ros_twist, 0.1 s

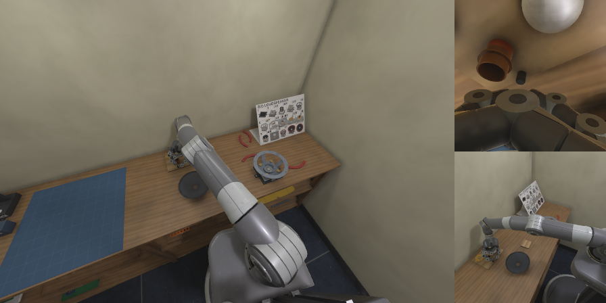R 667 329 47, -37 29 -88, -49 -87 -8, 10, tips 0 -29 166, 30 -54 61, 0 4 174, -30 -55 58. Base. Camera 17 141 865, 64 -13 -76, -20 -98 0

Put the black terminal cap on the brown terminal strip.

twist: {linear: {x: 0.000, y: 0.000, z: 0.000}, angular: {x: 0.00, y: 0.00, z: 0.00}}
gripper: {position: 0.010}
thumb: {thumb_x: 0.000, thumb_y: 0.000, thumb_z: 0.000}
index: {index_x: 0.000, index_y: 0.000, index_z: 0.000}
middle: {middle_x: 0.000, middle_y: 0.000, middle_z: 0.000}
ring: {ring_x: 0.000, ring_y: 0.000, ring_z: 0.000}
cmd_vel: {linear: {x: 0.000, y: 0.000}, angular: {z: 0.00}}
